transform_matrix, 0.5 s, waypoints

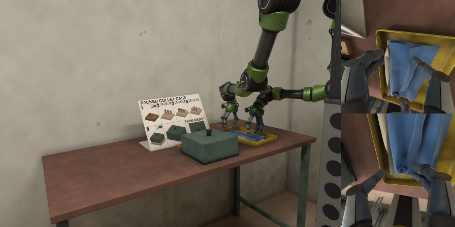R 379 -1 68, 1 21 -98, 5 -98 -21, 58, tips 0 -38 145, 12 37 147, -12 37 147. L 569 -1 66, 1 21 -98, 2 -98 -21, 60, tips 0 39 146, 12 -38 147, -12 -38 147. Base. Camera -560 1106 474, 84 -50 -20, -52 -85 -4
right matrix: 0.999 0.052 0.007 0.379 0.050 -0.977 0.206 -0.001 0.017 -0.206 -0.978 0.068; gripper: 0.058; thumb: 0.000 -0.038 0.145; index: 0.012 0.037 0.147; middle: -0.012 0.037 0.147
left matrix: 1.000 0.015 0.005 0.569 0.014 -0.977 0.211 -0.001 0.008 -0.211 -0.978 0.066; gripper: 0.060; thumb: 0.000 0.039 0.146; index: 0.012 -0.038 0.147; middle: -0.012 -0.038 0.147
base: 0.000 0.000 0.000

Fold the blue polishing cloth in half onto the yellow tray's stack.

right matrix: 0.999 0.052 0.006 0.381 0.051 -0.992 0.114 -0.011 0.012 -0.113 -0.993 0.055; gripper: 0.031; thumb: 0.000 -0.026 0.145; index: 0.012 0.025 0.147; middle: -0.012 0.026 0.147
left matrix: 1.000 0.021 0.006 0.567 0.020 -0.994 0.110 -0.012 0.008 -0.110 -0.994 0.053; gripper: 0.040; thumb: 0.000 0.028 0.145; index: 0.012 -0.027 0.146; middle: -0.012 -0.026 0.147
base: 0.000 0.000 0.001
